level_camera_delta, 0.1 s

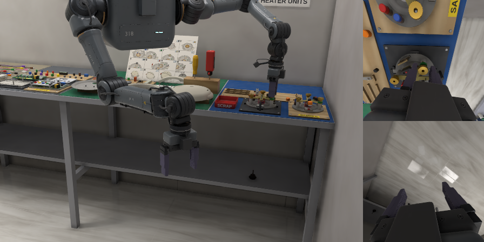R 4 534 1059, 0 100 0, -86 0 -50, 94. L 436 452 1680, 0 100 0, -41 0 -91, 33. Base. Camera 531, 1 34 94, 100 -2 0

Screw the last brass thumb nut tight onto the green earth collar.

R500500500 L500500500500449500481 B500500500
